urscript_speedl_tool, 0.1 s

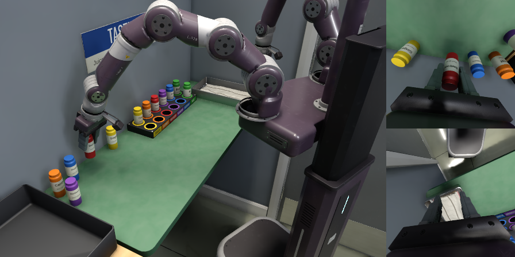R 295 556 1277, 0 100 0, -67 0 -74, 44. L -337 600 841, -30 94 15, -46 -1 -89, 36. Base. Camera 706, 1 54 84, 100 -2 0

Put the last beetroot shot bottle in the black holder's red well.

speedl(in_tool([0.000, 0.000, 0.000, 0.00, 0.00, 0.00]), a=5) # right
rq_move(135) # right
speedl(in_tool([-0.022, -0.070, -0.150, 0.00, 0.00, 0.00]), a=5) # left
rq_move(168) # left
set_base([0.000, 0.000, 0.00])
